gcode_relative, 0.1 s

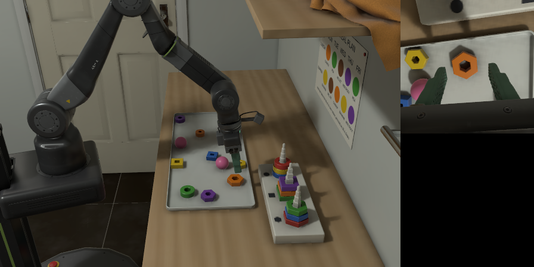R 570 -213 882, 16 -6 -99, -33 -94 0, 57. Base. Camera 154 -1232 1619, 25 83 -50, 95 -30 -3

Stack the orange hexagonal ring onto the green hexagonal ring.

G91 G1 X-0.8 Y1.6 Z-3.4 A-0.1 B0.1 C0.4 S56.9
